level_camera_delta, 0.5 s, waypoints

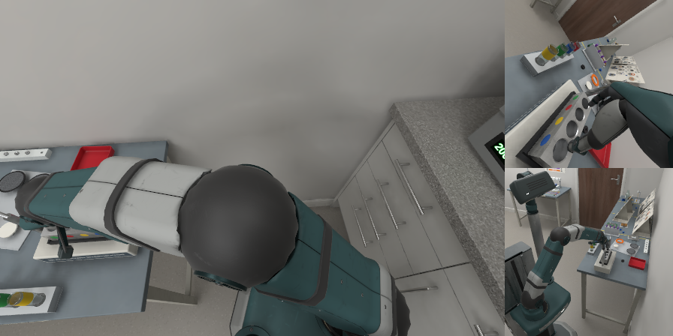R -442 541 186, -3 96 28, -100 -1 -8, 52, tips 15 1 125, 16 93 125, 6 44 74. Base. Camera 1462, 0 85 53, 100 0 0

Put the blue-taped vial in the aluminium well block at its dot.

R536421553503508500470t501525499i501476499m500500498 B500500500
